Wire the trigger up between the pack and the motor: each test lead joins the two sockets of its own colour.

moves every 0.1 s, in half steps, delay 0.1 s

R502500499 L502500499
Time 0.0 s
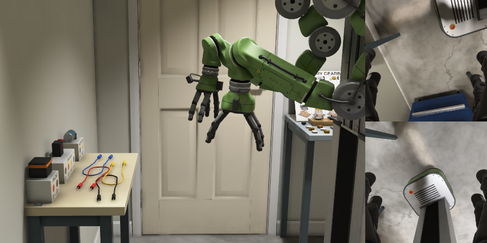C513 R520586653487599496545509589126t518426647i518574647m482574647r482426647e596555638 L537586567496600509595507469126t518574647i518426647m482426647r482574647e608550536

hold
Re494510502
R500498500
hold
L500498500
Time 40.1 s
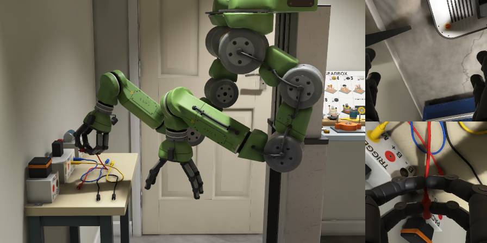C513 R419610618461592494579530446000t518493630i518506631m482511629r482490629e507594632 L494619558496600509594507468126t518574647i518426647m482426647r482574647e565582530

R503498537487530512500
R504512536488532508500
R503522532487534504500
R504528526487536498500
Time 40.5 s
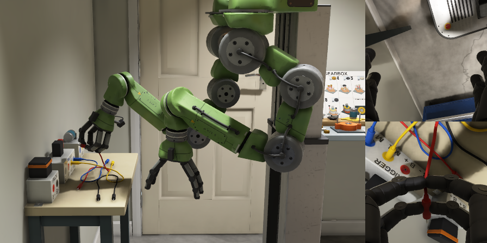C513 R419610625453588495564530429000t518493630i518506631m482511629r482490629e512597635 L494619558496600509594507468126t518574647i518426647m482426647r482574647e565582530

R502532522487538491500
R501534516489540484500
R500536513494542479500
R497536509500544473500
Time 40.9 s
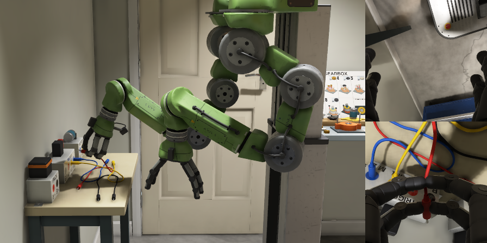C513 R420618630460591500539517409000t518493630i518506631m482511629r482490629e513598636 L494619558496600509594507468126t518574647i518426647m482426647r482574647e565582530

R493536506505546469500
R492534502511548466500
R492530500515546466500
R494522500515536473500
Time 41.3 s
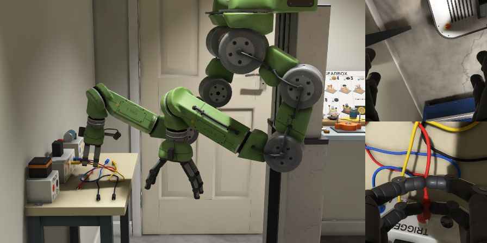C513 R419626632485598515509517402000t518493630i518506631m482511629r482490629e501594633 L494619558496600509594507468126t518574647i518426647m482426647r482574647e565582530

R498516499513526481500
hold
hold
R502498501500500500500
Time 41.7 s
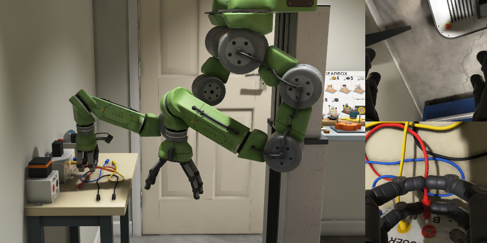C513 R418629632499597524496524403000t518493630i518506631m482511629r482490629e492589630 L493619558496600509594507468126t518574647i518426647m482426647r482574647e565582530

hold
hold
hold
hold
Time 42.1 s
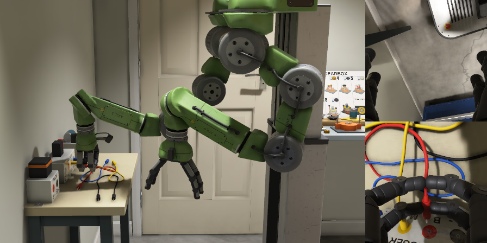C513 R418629632500597524496524403000t518493630i518506631m482511629r482490629e492589630 L494619558496600509594507468126t518574647i518426647m482426647r482574647e565582530

R494500502499494498500
R488502503499490498500
R482502503499492498500
R482502501
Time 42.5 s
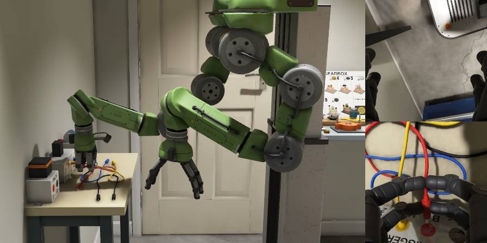C513 R416630632500597524500524403000t518494630i518506631m482511629r482490629e490588630 L494619558496600509594507468126t518574647i518426647m482426647r482574647e565582530

R481498499
R485498500
R484496501
R485498500
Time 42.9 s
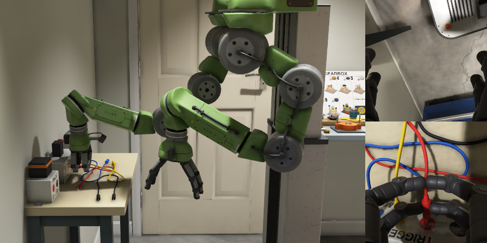C513 R412630632500597524501524403000t518494630i518506631m482511629r482490629e487586629 L494619558496600509594507468126t518574647i518426647m482426647r482574647e565582530

R490498501r500532473
hold
hold
R500498500
hold
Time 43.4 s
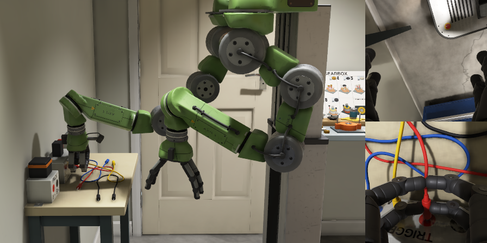C513 R410630632500597524501524403000t518494630i518506631m482511629r482490629e485585629 L494619558496600509594507468126t518574647i518426647m482426647r482574647e565582530

R492498500
R481498499
R473496500
R471498500
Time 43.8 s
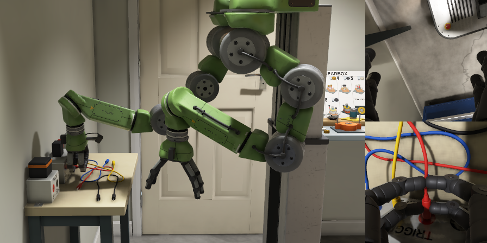C513 R410630632500597524501524403000t518494630i518506631m482511629r482490629e484584629 L494619558496600509594507468126t518574647i518426647m482426647r482574647e565582530

R475498501m500469474
hold
R484498501
R496498501
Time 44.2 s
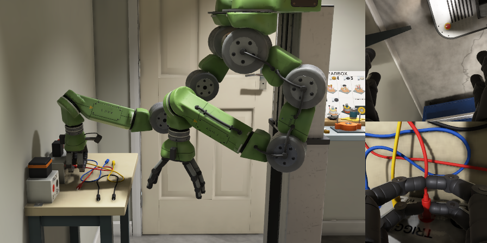C513 R409630632500597523501523403000t518494630i518506631m482511629r482490629e482583629 L495619558495599509594507468126t518574647i518426647m482426647r482574647e565582530

R502498501
R506498500
R504498499
R500498500
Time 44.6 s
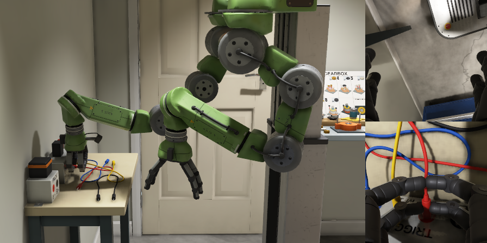C513 R409630632499597524501524403000t518494630i518506631m482511629r482490629e484584629 L493619558496600509595507468126t518574647i518426647m482426647r482574647e565582530

R498498499m500469473
Rr500532472
hold
R498498501
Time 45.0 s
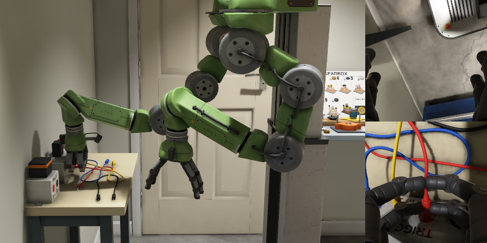C513 R409630632500597524501524403000t518494630i518506631m482511629r482490629e483584629 L494619558496600509594507468126t518574647i518426647m482426647r482574647e565582530

hold
R500500500t500518485i500471474m500473479r500528478
R501500502t500505493i500488488m500487491r500513491
Rt500492500i500507498m500503500r500496500
Rt500488500i500513499m500508501r500491501
R500500500t500488502i500514501m500509502r500490502
R502498499t500494501i500509502m500508502
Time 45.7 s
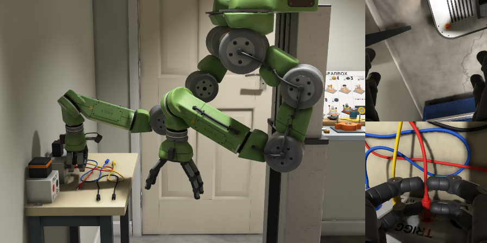C513 R409630632499597524501524403003t518489629i518508629m482512629r482488629e484584629 L494619558496600509594507468126t518574647i518426647m482426647r482574647e565582530

R503486497i500503501m500502501r500498501
R507472496t500501500
R513468494494492508500t500499500i500501500m500501500r500499500
R519474494487482520500m500501500
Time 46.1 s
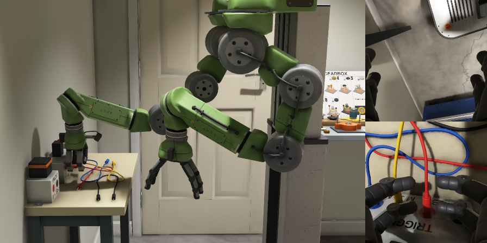C513 R409628632500597524501524403023t518481631i518519631m482520631r482480631e483583629 L493619558496600509594507468126t518574647i518426647m482426647r482574647e565582530

R524478495484470530500
R527478492484462536500
R527480486487458535500e582550517
R525482480493456531500e575540513
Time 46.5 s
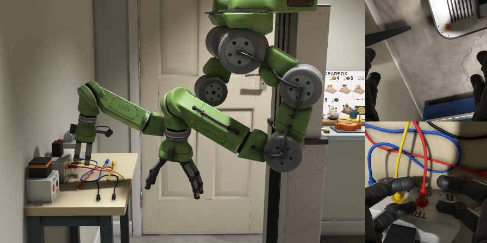C513 R413622630476597511517515403025t518480630i518520631m482520631r482479631e497592632 L494619558496600509594507468126t518574647i518426647m482426647r482574647e565582530

R524486474499456523500e563528508
R523488472503458518500e549516504
R521492471508458512500e535510500
R519494472512460507500e522506498
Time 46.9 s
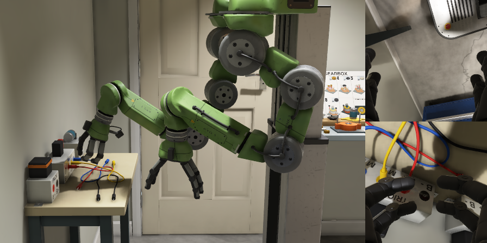C513 R417619625458591499541518411025t518480631i518520631m482520631r482479631e511599634 L494619559496600509594507468126t518574647i518426647m482426647r482574647e565583530

R519496472515460502500e511502495
R518498470516460497500e504500493
R516500468514462498500e502500493
R516500468515462500500e507500494
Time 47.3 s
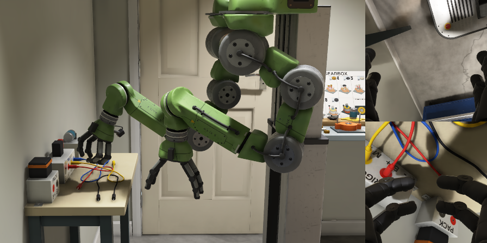C513 R421618618457590494568528432025t518480631i518520631m482520631r482479631e514599634 L494619558496600509594507468126t518574647i518426647m482426647r482574647e565583530

R514504469514462504500e512502497
R512506471511464507500e516504499
R510506478507470508500e519506501
R506506484505478509500e517506501
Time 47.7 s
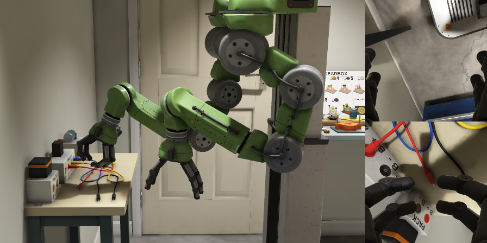C513 R423619611456590491583536457025t518480631i518520631m482520631r482479631e516600633 L494619558496600509594507468126t518574647i518426647m482426647r482574647e565583530

R503506491502488506500e513504500
Re506502500
hold
R502500499500500500500
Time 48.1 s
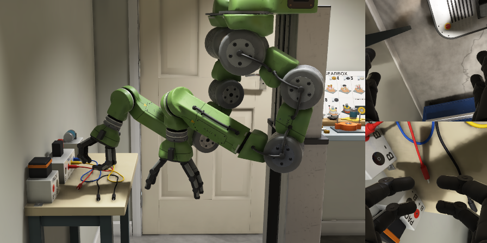C513 R424620609454588488585540467025t518480631i518520631m482520631r482479631e519601633 L494619558496600509594507468126t518574647i518426647m482426647r482574647e565583530

Rt500501500i500499500m500499500r500501500
R492510502504496493500r500502500
R479526508511494480500
R470538511516492470500r500501500
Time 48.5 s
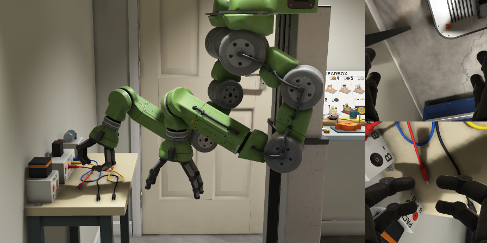C513 R423622609458590489587538469023t518480630i518520631m482520631r482481631e517600633 L494619558496600509594507468126t518574647i518426647m482426647r482574647e565583530

R467544510517490466500
R471544507517490466500
R479542506516490468500
R490534503511494480500
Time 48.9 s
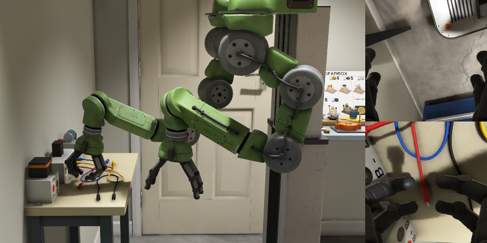C513 R417632611482598499596517479023t518481631i518519631m482519631r482481631e501595629 L493619558496600509594507468126t518574647i518426647m482426647r482574647e565583530

R498524501504498493500t500501500i500499500m500498500r500501500
R502516501t500505500i500495500m500495500r500505500
R502508501i500495500m500495500r500505500
R502504501t500504500i500495500m500495500r500505500
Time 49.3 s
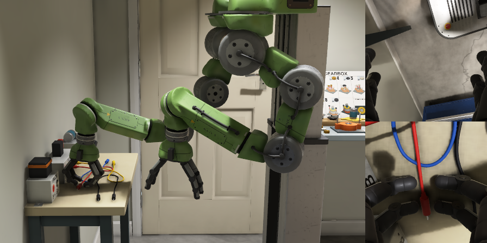C513 R416637611489599502598512482020t518482631i518518631m482518631r482482631e496592628 L494619558496600509594507468126t518574647i518426647m482426647r482574647e565583530

Rt500503500i500495500m500495500r500505500
R500500500t500503500i500495500m500495500r500505500
Rt500503500i500495500m500495500r500505500
Rt500504500i500495500m500499500r500500499
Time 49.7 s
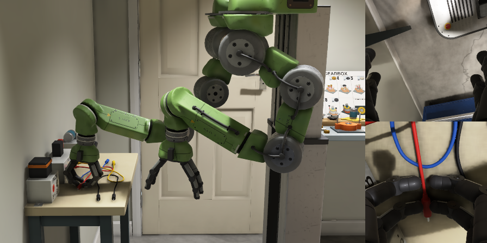C513 R416638611488599502598512482007t518488631i518511631m482511631r482488631e496592628 L494619558496600509594507468126t518574647i518426647m482426647r482574647e565583530

Rt500504500i500495500m500500499r500499499
Rt500504500i500495500
Rt500504500i500495500
Rt500504500i500494500
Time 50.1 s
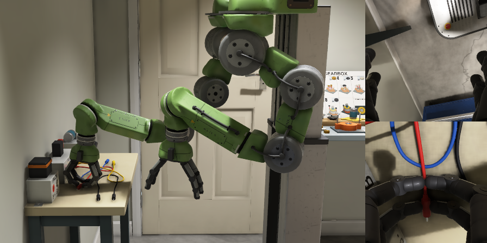C513 R416638611488599502598512482000t518492631i518506631m482512631r482487631e496592628 L494619558496600509594507468126t518574647i518426647m482426647r482574647e565583530

Rt500505499i500494499
Rt500504496i500492494m500494497r500506497
Rt500505496i500492494m500493497r500507497
hold
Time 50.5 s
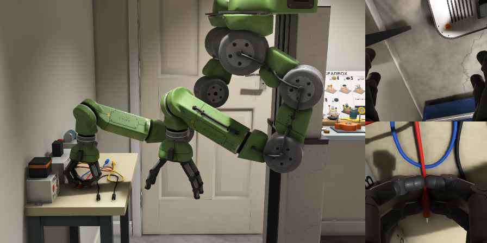C513 R416638611488599502598512482000t518492632i518505633m482511630r482488630e496592628 L494619558496600509594507468126t518574647i518426647m482426647r482574647e565583530

Rt500506496i500491494m500493497r500507497
Ri500490493m500492496r500508496
R502492499t500507496i500489493m500491496r500509496
R502482499t500508495m500491495r500510495
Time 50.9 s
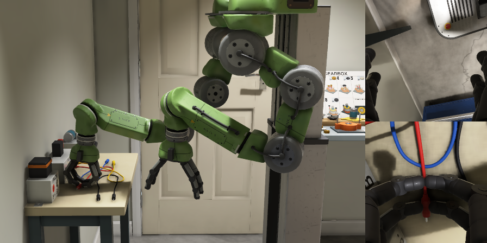C513 R416638611488599502598512482000t518492632i518505632m482510631r482488630e496592628 L494619558496600509594507468126t518574647i518426647m482426647r482574647e565583530

R503472497496508507500i500488492m500490495
R507468494492518515500t500509494i500487491m500489494r500511494
R511468488485526521500i500486491m500488493r500512494
R513468481480532525500i500485490r500513493
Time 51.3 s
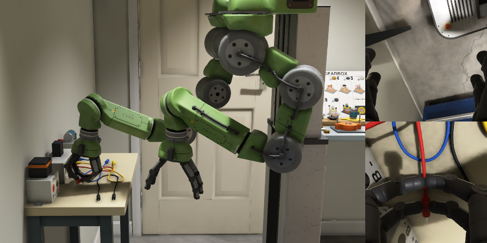C513 R416633611483599500595516475000t518492632i518505632m482510631r482488631e499593628 L494619558496600509594507468126t518574647i518426647m482426647r482574647e565583530

R515472475476538526500t500510493i500485489m500487492r500514492
R516476468474538524500i500484488m500486491
R515482466472538519500t500511492i500483488m500485491r500515491
R514486464470538513500t500512492i500482487m500484490r500516490
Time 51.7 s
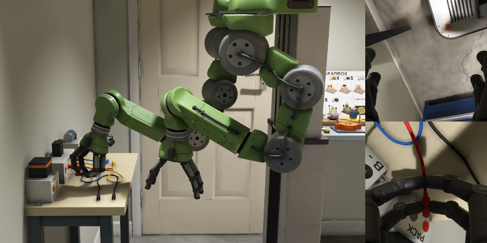C513 R419626604462592490579527445000t518492632i518505632m482510631r482488631e509598630 L494619558496600509594507468126t518574647i518426647m482426647r482574647e565583530

R514488463471538507500r500517490
R515492460473536502500t500513491i500481486m500483489r500517489
R513494461477536494500i500480485m500482488r500518488
R511496461479536485500t501513490r500519488
